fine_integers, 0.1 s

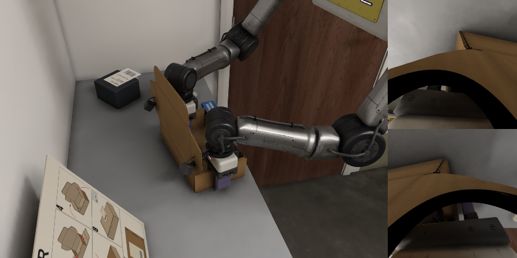R 501 -127 26, 0 0 -100, 9 -100 0, 34. L 482 123 24, -1 1 -100, 9 -100 -1, 34. Base. Camera 743 689 686, -25 -74 -62, -94 33 -1
50097,-12664,2597,-31361,-1395,25,3437,48203,12281,2375,-31269,-1356,76,3369,0,0,0

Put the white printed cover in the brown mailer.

50096,-12664,4697,-31359,-1390,8,3437,48202,12280,4375,-31267,-1356,67,3369,-2,0,0
